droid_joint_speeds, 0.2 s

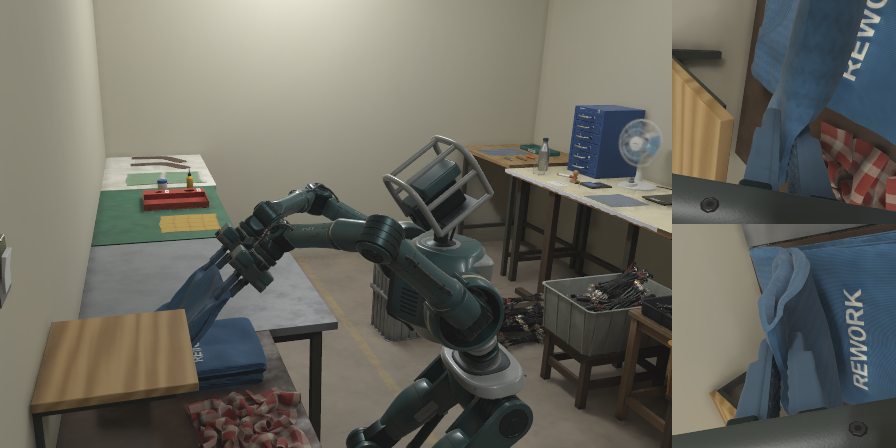R joints 118 39 -102 97 -108 65 -30, 612 -154 1022, 75 7 -66, -66 -5 -75, 7. L joints 134 10 -122 89 86 -61 -7, 594 33 1022, 74 7 -67, -66 -3 -75, 8. Torso joints 242. Base. Camera 664 1464 1639, -23 -93 -29, -97 23 2

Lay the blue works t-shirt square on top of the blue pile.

[-0.04, 0.12, -0.06, 0.31, -0.25, -0.03, 0.26, 0.96, 0.04, 0.00, -0.08, 0.33, -0.29, 0.04, 0.42, 0.95, 0.000, 0.000, 0.000, 0.00]
